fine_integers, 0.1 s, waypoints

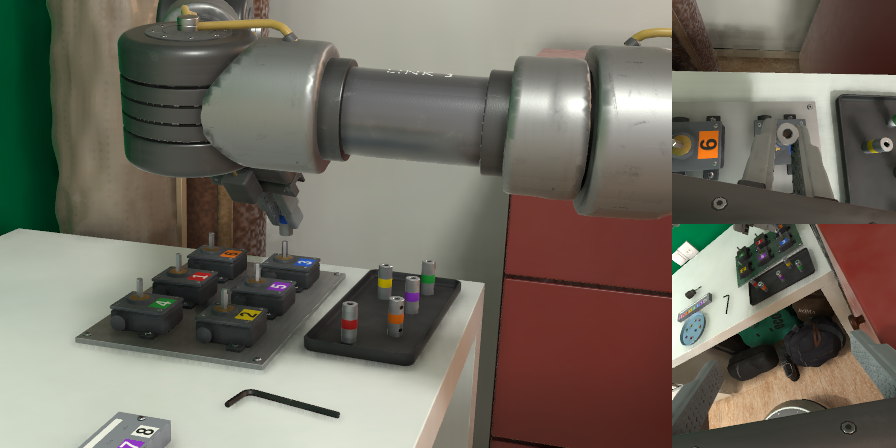R 452 78 1020, -8 81 -59, 93 -16 -34, 110. L 478 654 815, 61 -23 -76, -35 -94 0, 14. Camera -583 427 1098, 95 15 -26, 16 -99 3
45221,7775,102005,-18414,-13060,-5725,11000,47796,65448,81478,27942,-4949,10225,1426

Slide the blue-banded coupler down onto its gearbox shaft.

45152,7728,102051,-18405,-13064,-5731,11000,47946,65553,81207,27955,-4995,10237,0
